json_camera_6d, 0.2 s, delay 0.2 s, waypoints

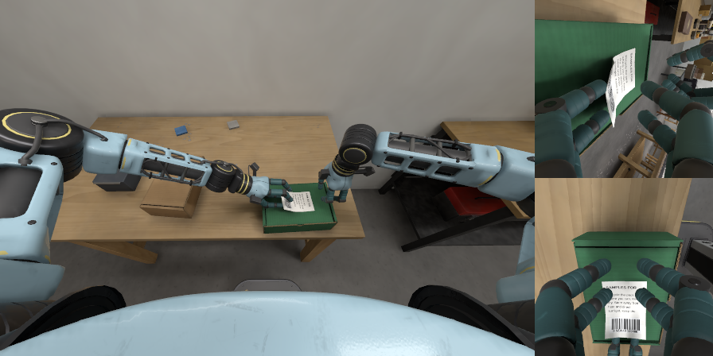R 194 45 573, 0 53 85, 6 85 -53, 25, tips 19 -20 131, 19 21 131, -19 21 131, -19 -21 131. L 54 63 583, 83 31 47, 56 -48 -67, 33, tips 18 24 131, 19 -25 132, -19 -24 131, -19 24 131. Base. Head 0 56. Camera 1494, 0 -56 -83
{"right": {"position": [0.194, 0.045, 0.573], "rotation": [0.998, -0.054, 0.035, 0.064, 0.848, -0.526], "gripper": 0.025, "thumb": [0.019, -0.020, 0.131], "index": [0.019, 0.021, 0.131], "middle": [-0.019, 0.021, 0.131], "ring": [-0.019, -0.021, 0.131]}, "left": {"position": [0.054, 0.063, 0.583], "rotation": [-0.019, -0.821, 0.571, 0.559, -0.482, -0.675], "gripper": 0.033, "thumb": [0.018, 0.024, 0.131], "index": [0.019, -0.025, 0.132], "middle": [-0.019, -0.024, 0.131], "ring": [-0.019, 0.024, 0.131]}, "base": [0.000, 0.000, 0.000], "head": [-0.001, 0.978]}

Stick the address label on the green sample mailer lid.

{"right": {"position": [0.195, 0.045, 0.573], "rotation": [0.998, -0.053, 0.035, 0.064, 0.848, -0.526], "gripper": 0.026, "thumb": [0.019, -0.021, 0.131], "index": [0.019, 0.020, 0.131], "middle": [-0.019, 0.020, 0.131], "ring": [-0.019, -0.021, 0.132]}, "left": {"position": [0.053, 0.065, 0.586], "rotation": [-0.021, -0.821, 0.571, 0.570, -0.479, -0.668], "gripper": 0.033, "thumb": [0.018, 0.025, 0.131], "index": [0.019, -0.025, 0.132], "middle": [-0.019, -0.024, 0.131], "ring": [-0.019, 0.024, 0.131]}, "base": [0.000, 0.000, 0.000], "head": [-0.003, 0.976]}
